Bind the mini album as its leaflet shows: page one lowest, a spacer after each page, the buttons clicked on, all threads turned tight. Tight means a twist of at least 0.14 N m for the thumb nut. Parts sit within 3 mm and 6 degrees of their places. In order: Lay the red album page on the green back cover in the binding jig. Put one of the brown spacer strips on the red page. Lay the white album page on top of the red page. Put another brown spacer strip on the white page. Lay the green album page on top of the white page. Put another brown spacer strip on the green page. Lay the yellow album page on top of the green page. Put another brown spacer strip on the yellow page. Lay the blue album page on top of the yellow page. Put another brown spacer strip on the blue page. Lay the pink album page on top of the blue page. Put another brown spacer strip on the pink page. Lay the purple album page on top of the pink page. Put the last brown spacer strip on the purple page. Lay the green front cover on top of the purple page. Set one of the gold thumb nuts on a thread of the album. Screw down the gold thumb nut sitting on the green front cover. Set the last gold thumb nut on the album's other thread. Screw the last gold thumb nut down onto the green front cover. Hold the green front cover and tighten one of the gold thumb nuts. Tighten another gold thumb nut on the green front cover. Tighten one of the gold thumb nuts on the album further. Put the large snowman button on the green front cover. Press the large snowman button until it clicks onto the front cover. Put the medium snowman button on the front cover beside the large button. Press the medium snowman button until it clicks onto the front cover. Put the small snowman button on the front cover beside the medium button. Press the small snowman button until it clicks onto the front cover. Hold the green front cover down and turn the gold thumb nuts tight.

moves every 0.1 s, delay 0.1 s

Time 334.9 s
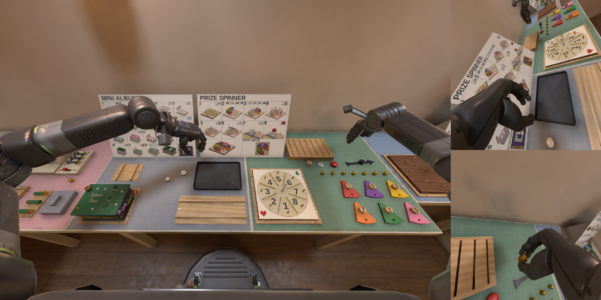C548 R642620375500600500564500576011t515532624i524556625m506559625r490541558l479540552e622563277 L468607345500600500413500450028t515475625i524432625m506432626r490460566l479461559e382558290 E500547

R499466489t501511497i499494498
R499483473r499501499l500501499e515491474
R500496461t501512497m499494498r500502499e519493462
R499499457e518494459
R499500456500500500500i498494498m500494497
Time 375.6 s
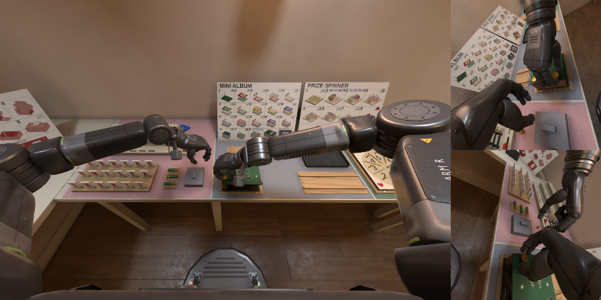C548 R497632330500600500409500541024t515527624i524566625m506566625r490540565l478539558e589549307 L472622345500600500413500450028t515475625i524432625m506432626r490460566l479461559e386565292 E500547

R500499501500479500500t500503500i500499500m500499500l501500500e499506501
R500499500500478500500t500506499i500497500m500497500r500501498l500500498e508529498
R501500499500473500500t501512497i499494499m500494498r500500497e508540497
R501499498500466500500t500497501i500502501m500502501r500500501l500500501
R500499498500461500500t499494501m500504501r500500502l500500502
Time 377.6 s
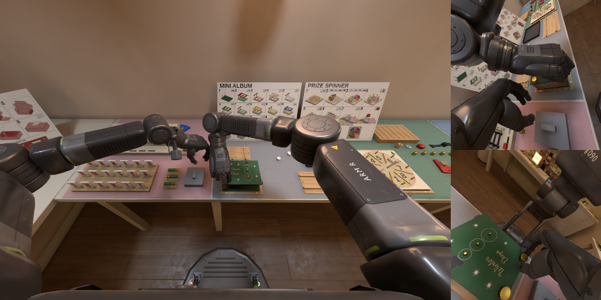C548 R497631330500600499516499401016t515531625i524562626m506563625r490540566l479539559e551564314 L472622345500600500413500450028t515475625i524432625m506432626r490460566l479461559e386565292 E500547

R501499499500505500500t500501500i500499500m500495500
R501500499500526500500t501506498i499497499m500498499e519500500
R501500499501547501500t501513495i499494497m500496497r500500498l500500498
R502499500501556501500t502520493i498490496m499494496r500500497l501500497
R502499499500559501500e555501491
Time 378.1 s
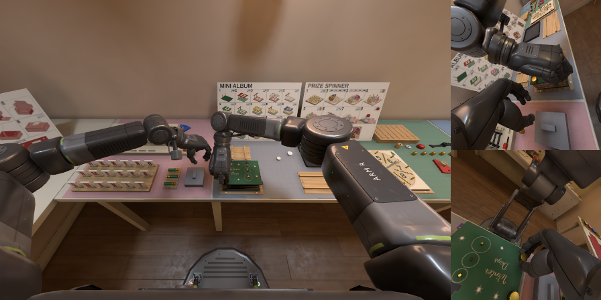C548 R497632330501600500479501402012t514533625i524560626m506560625r490540565l479539559e561565314 L472622345500600500413500450028t515475625i524432625m506432626r490460566l479461559e386565292 E500547

R501499499500559501500t504517494r500500497l501501497
R500498499500558501500m500493497r500500497e548490486
R500498499500549501500l500500498
R500498500501540501500r500500497l500500498e523476493
R500499500501536501500
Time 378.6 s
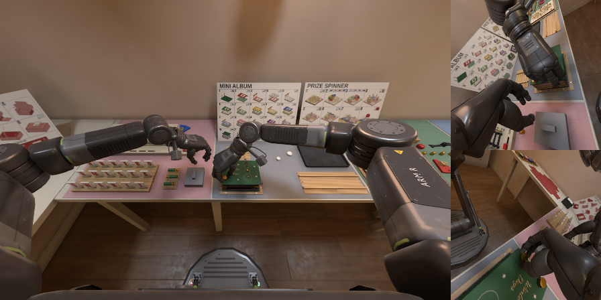C548 R497632330501600499403501476010t515535624i524560626m506560625r490540561l479540555e587559308 L472622345500600500413500450028t515475625i524432625m506432626r490460566l479461559e385565292 E500547

R500498500500532501500i498490496r500501497l500501498e504466499
R500498500500527501500e496469501
R500499499500524500500e499485500
R500499499500524500500r499501499l500501498e505504498
R500498500500524500500
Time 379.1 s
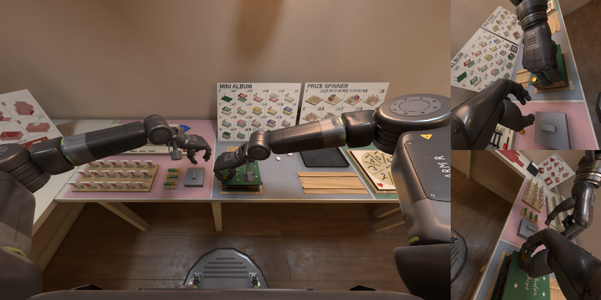C548 R497632330500600500404500529010t515535624i524560625m506559625r491541557l479541552e589549307 L472622345500600500413500450028t515475625i524432625m506432626r490460566l479461559e386565292 E500547

R500499499500529500500
R500499499501536500500t502517494i498490497r500501499
R500498500501542500500e495530501
R500499501501548500500
R499499501501555500500e466525511
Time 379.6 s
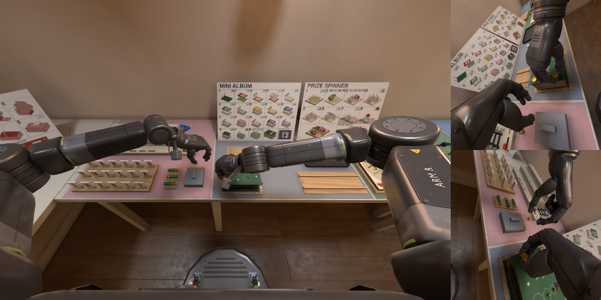C548 R497632330500600499434501575010t515535624i524560625m506559625r490542556l478542551e589560307 L472622345500600500413500450028t515475625i524432625m506432626r490460566l479461559e385565292 E500547

R500499501501559500500
R500499501500558499500e450522511
R501499500500540499500
R501499500501517499500
hold
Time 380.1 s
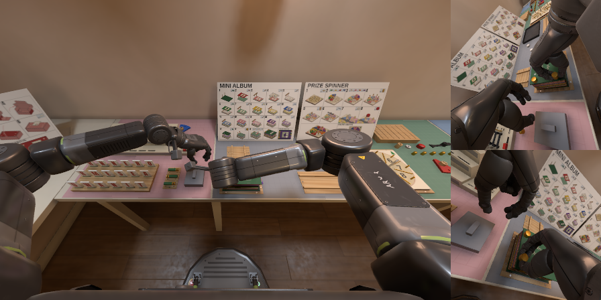C548 R497632330499600500523500597010t513534624i524558625m506559625r490542556l478542551e570572311 L472622345500600500413500450028t515475625i524432625m506432626r490460566l479461559e386565292 E500547

R502499500500500499500t506518494r500501500
Rt505515495i498493497m500495498
Rt502507498i499497499m500498499
R501500500500499499500t499500500i500501500m500501500r500499500
R501500500500498499500t499499500
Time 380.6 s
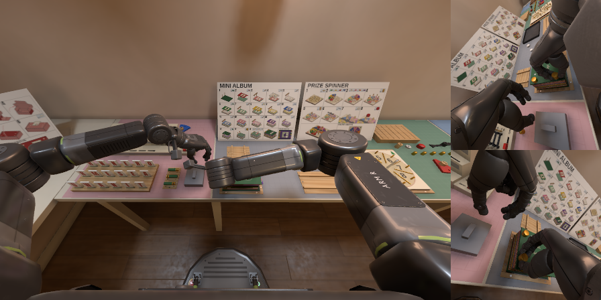C548 R497632330499600500526500597011t514533624i524559625m506559625r490543556l478542551e569573312 L472622345500600500413500450028t515475625i524432625m506432626r490460566l479461559e386565292 E500547

R501499500500496500500t499499500i500502500m500502500
R501499499499478500500t500499499i500503500m500503500
R501499499499456500500t500497499i500505500m500505500e537480494
R502499499500444500500t501497499i500505500r500499502l500499501
R503499498500441500500t502498500r500499506l500498505e543473488
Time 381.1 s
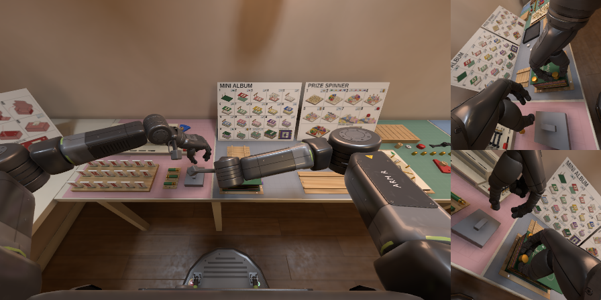C548 R497632330500600500493500600019t513529624i524562625m506563625r490542556l478542551e577569310 L472622345500600500413500450028t515475625i524432625m506432626r490460566l479461559e386565292 E500547

R502500498500445500500i500502500r500499505l500498504
R501499498499449501500m500501500l501499506
R500499498499455501500t500501500r500500502e501458501
R500498500500466501500r500500502l501500504
R501498501500475501500r500500502l500500502
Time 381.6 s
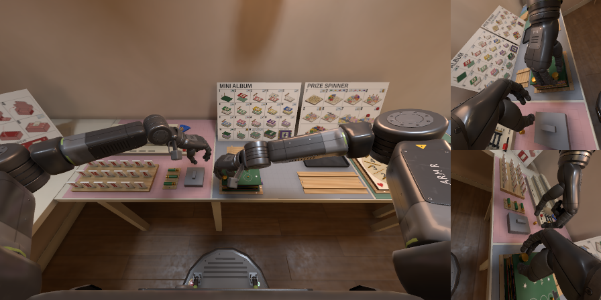C548 R497632330501600500410501544023t515528624i524566625m506566625r490541562l479539558e588548308 L472622345500600500413500450028t515475625i524432625m506432626r490460566l479461559e385565292 E500547

R501499501500479501500r500500502e494490502
R500498501500480501500r500500502e502512500
R501499499500479500500e508529498
R501499498500474500500r500500502e507542497
R501499498500467500500e500551497
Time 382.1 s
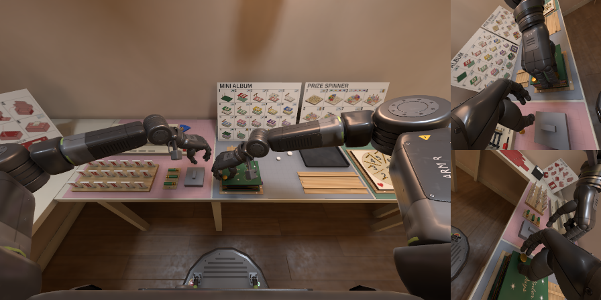C548 R497632330501600500400501505023t515528624i524566625m506566625r490541565l479539559e589556307 L472622345500600500413500450028t515475625i524432625m506432626r490460566l479461559e386565292 E500547

R501499499500462500500e489544500
R500499500500455500500
R500499500500447500500
R500499499500442500500e449503515
R500499499500441500500
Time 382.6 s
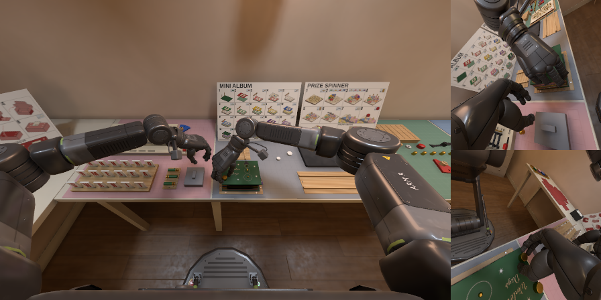C548 R497631330500600500422500437023t515528624i524566625m506566625r490541566l479539559e578569310 L472622345500600500413500450028t515475625i524432625m506432626r490460566l479461559e385565292 E500547

R500499499501440499500e442492510
R500498499501440499500e443487507
R501498500501456499500
R502499500501480499500
hold
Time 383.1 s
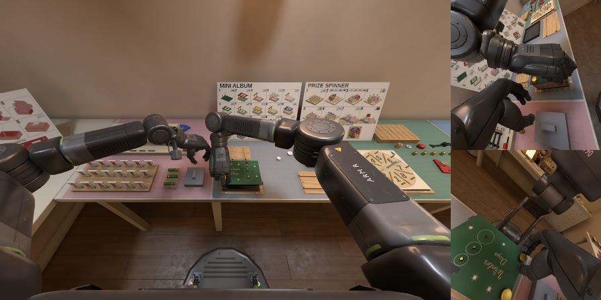C548 R497631329499600499516499401023t515528624i524566625m506566625r490541566l479539559e552566314 L472622345500600500413500450028t515475625i524432625m506432626r490460566l479461559e386565292 E500547

R502499500501499499500
hold
hold
hold
hold
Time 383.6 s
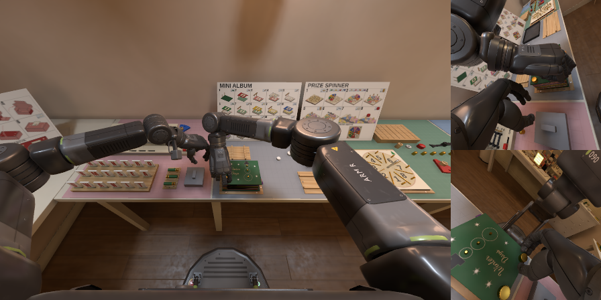C548 R497631330500600500518500402023t515528624i524566625m506566625r490541566l479539559e551566314 L472622345500600500413500450028t515475625i524432625m506432626r490460566l479461559e386565292 E500547

R501500498
hold
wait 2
R500498499500501500500t500504500i500495500m500496500
R500498499500502500500
Rt500504500i500495500
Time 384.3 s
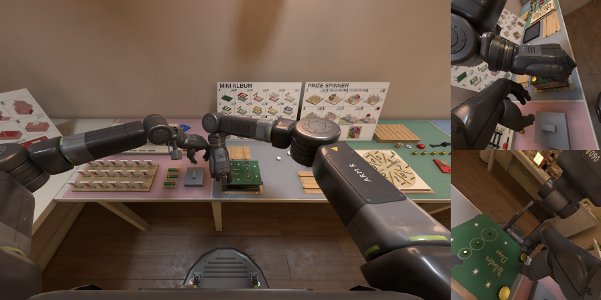C548 R497631330500600500517500401022t515528624i524565625m506565625r490541566l479539559e551566314 L472622345500600500413500450028t515475625i524432625m506432626r490460566l479461559e386565292 E500547

R501499499500501500500t500503500i500495500m500496500
R501499499500502500500t500504500i500497500
R501499500500506500500t500499500i499500500m500496501
R501500499500525500500m500496500e520501499
R501500499501547500500t501504499i499496499m500499499
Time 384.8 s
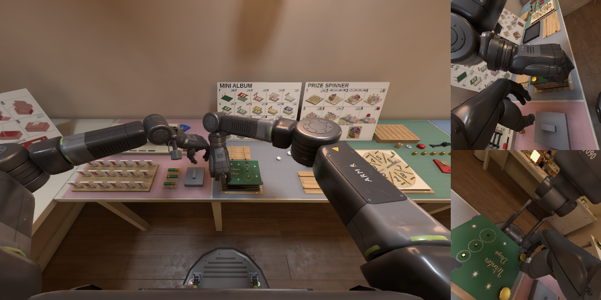C548 R497631330501600500512500401014t515532625i524561626m506560625r490541566l479539559e552566314 L472622345500600500413500450028t515475625i524432625m506432626r490460566l479461559e386565292 E500547

R502499500501557501500t501512497i499492498m500498498r500500498l500500499e553504494
R502499500500559501500t502518495i499490497m500495497r500500497l501500497
R502499499500559501500t503517495i498490497m500493497e555498487
R501499498500557501500t504516495r500500497
R501498498500549501500t505516495i498490497r500500497l500500498e538484488
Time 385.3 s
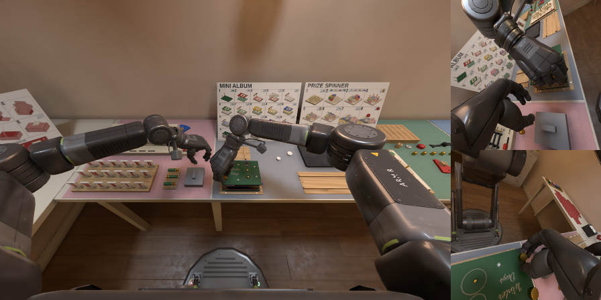C548 R497632330501600500416501445010t512534624i524559626m506558624r490541564l479539557e582566309 L472622345500600500413500450028t515475625i524432625m506432626r490460566l479461559e385565292 E500547

R501498499500540501500l500500498
R500499499501536501500r500500497l500500498e515474496
R500499499501533500500l500501498
R500498499500528500500t505514496i498491497m500496498r500500497l500501498
R500498498500525501500t506516495i498490496l500501498e497479501
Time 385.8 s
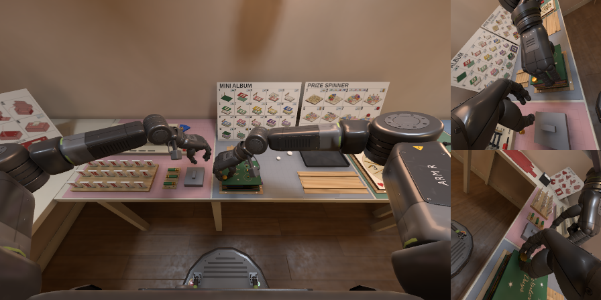C548 R497632330501600500401501513010t513534624i524559626m506557624r491540560l479540554e589553307 L472622345500600500413500450028t515475625i524432625m506432626r490460566l479461559e385565292 E500547

R500499498500525501500t505514496i498491497r499501498l500501498
R499499498500526500500t505517494i497490496m499495498r499501498
R500499498500532500500l500501499
R500499499500539500500t506517494r500501499
R499498500500544500500m500496498e489529503
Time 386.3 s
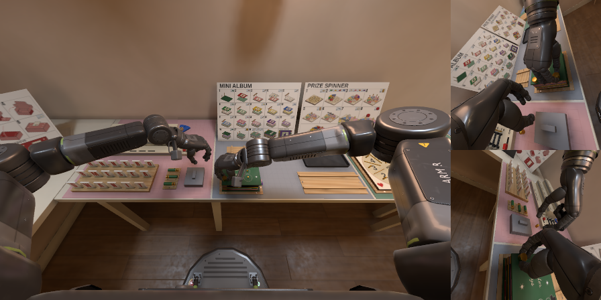C548 R497632330500600499421500561009t513534624i523559626m506557624r490541557l478542551e590559306 L472622345500600500413500450028t515475625i524432625m506432626r490460566l479461559e385565292 E500547

R499499500501550500500
R499499500501557500500e461527511
R499498500500559500500
R498498500500555499500e451522509
R498498500501533499500
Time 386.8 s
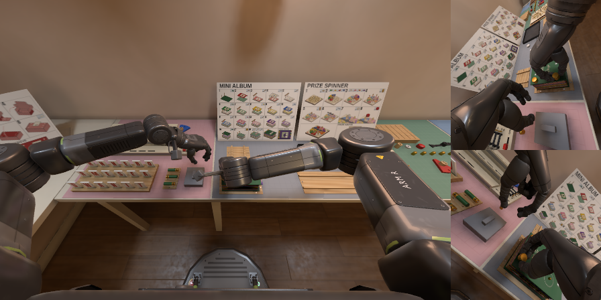C548 R497632330499600500497500600010t513533624i523559625m506556624r490542556l478542551e577570310 L472622345500600500413500450028t515475625i524432625m506432626r490460566l479461559e385565292 E500547

R499498500501512499500
hold
hold
hold
R499498500500499499500t504510497i499494498m500498499
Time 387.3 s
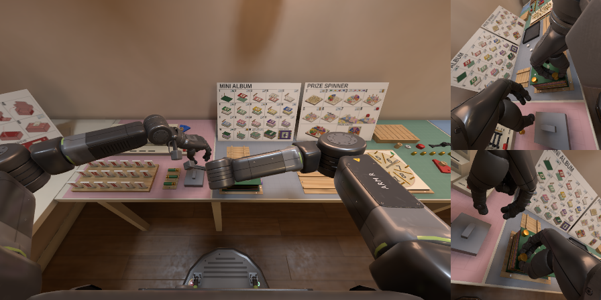C548 R497632330499600501526500597010t513533624i523559625m506557624r490542556l478542551e569574311 L472622345500600500413500450028t515475625i524432625m506432626r490460566l479461559e385565292 E500547

Rt500501500i500499500m500499500
R499499500500498500500t500499500i500501500m500501500
R499499500500494500500t500499500i500502500m500502500
R500499499499474500500t501499500i500503500m500502500
R501499499499453499500t502498500i500503500m500502500e540479494
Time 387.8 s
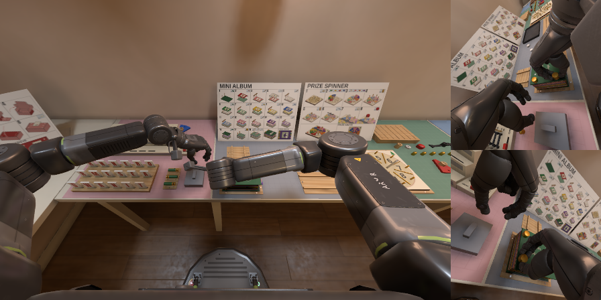C548 R497632330500600501521499598014t511530624i523560625m506559625r490542556l478542551e570573311 L472622345500600500413500450028t515475625i524432625m506432626r490460566l479461559e386565292 E500547

R502499498500443500500t502496500i500505500m500505500r500499502l500499501
R503499498500442500500t502497500m501506500r500499506l500499503e540473489
R503499498499449500500r500499506l500499503
R502499499499455500500t501499500r500499503l501498506e515470496
R500499500500460501500t501500500r500500502l500499503e501463501
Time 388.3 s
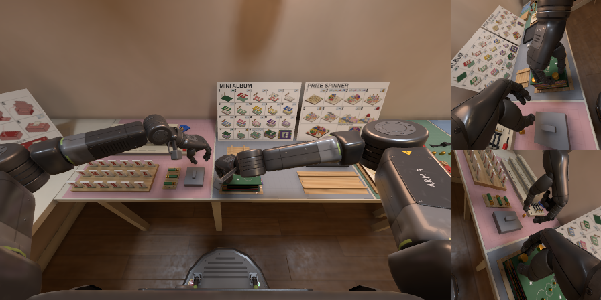C548 R497632329501600500427501568024t515527624i523566626m506566625r490541562l478541554e590557307 L472622345500600500413500450028t515475625i524432625m506432626r490460566l479461559e385565292 E500547

R501498501500468501500t500501500m500500501r500500502l500500503
R501498501500475501500r500501503l500500502
R501499500500478500500r500500502
R501499501500479500500r500500502e499507501
R500499500500478500500l501500501e508531498
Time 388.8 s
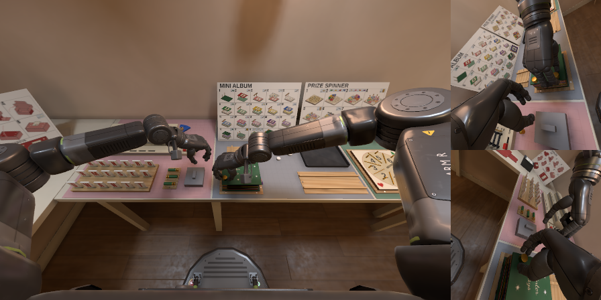C548 R497632330500600500402500521023t515528624i523566626m507566626r490541565l478539559e587546308 L472622345500600500413500450028t515475625i524432625m506432626r490460566l479461559e386565292 E500547

R501500499500473500500e508541497
R502499499500466500500
R501499499499461500500
R500498499500454500500
R500499499500447500500e460513512
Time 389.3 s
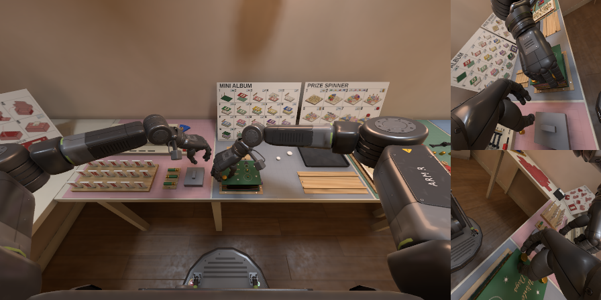C548 R497632330500600500405500469023t515528624i523566626m507566626r490541566l479539559e585561308 L472622345500600500413500450028t515475625i524432625m506432626r490460566l479461559e385565292 E500547

R500499499500442500500
R499499499500441500500e443501512
R500499499500441499500
R500498499501441499500e444494505
R501499499501457499500
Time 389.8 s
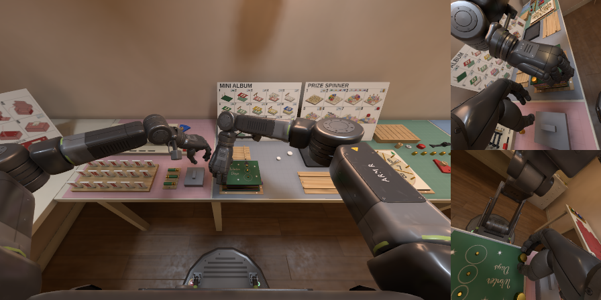C548 R497631329499600499490499400023t515528624i523566626m507566626r490541566l479539559e555565314 L472622345500600500413500450028t515475625i524432625m506432626r490460566l479461559e386565292 E500547

R501499500501482499500
R503499501501496499500
R502499500
Rt500501500i500498500m500498500
Rt500505500i500495500m500494500
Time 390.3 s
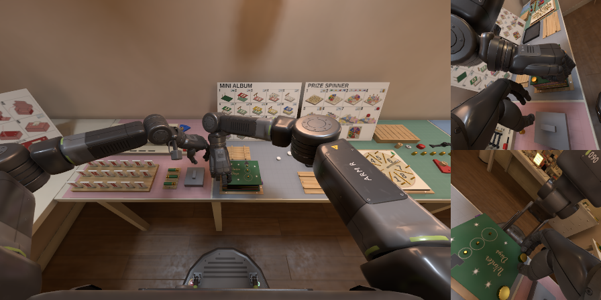C548 R497631330500600499517499402023t515528624i523566626m507566626r490541566l479539559e551564314 L472622345500600500413500450028t515475625i524432625m506432626r490460566l479461559e386565292 E500547

R501499499500501500500i500495500
R502499500500502500500t500505500i500494500m500494500
R502499500501502500500t500502500i500494500m500494500
R501499499501502500500i500498499m500498499
R501499499500502500500t501508497i499496498m499496497r500500499l500500499
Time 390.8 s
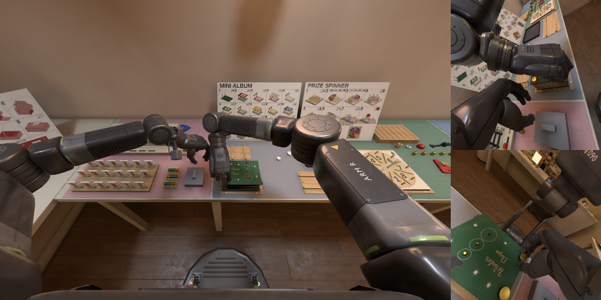C548 R497631330500600500515500401014t515532625i524560626m507560626r490541566l479539559e551564315 L472622345500600500413500450028t515475625i524432625m506432626r490460566l479461559e386565292 E500547

R501500500500519500500t502515495i499494497m499493496r500500497l500500497
R501500500500542500500t502518494i499492497m499492496e535503498
R502499499500555501500i498491497r500500497
R502499499501558501500r500500497l501501498e555501492
R501499499500559500500t502515495l501501498
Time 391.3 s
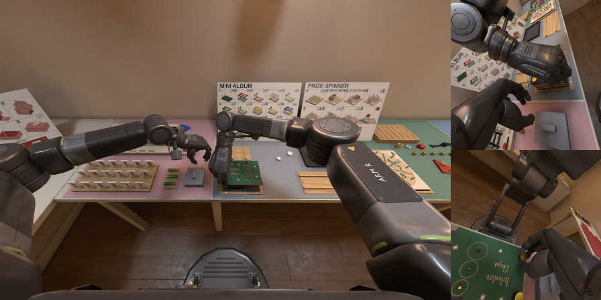C548 R497632330501600500453500412010t515534624i524560625m505559625r490541562l479539556e570565312 L472622345500600500413500450028t515475625i524432625m506432626r490460566l479461559e386565292 E500547

R501499499500559501500r500500497l501501498e550491487
R500499499500552501500r500500497l500500498
R500499499500542501500e526480492
R500499499501537501500r500501497l500500498
R500499499501533501500e507467498
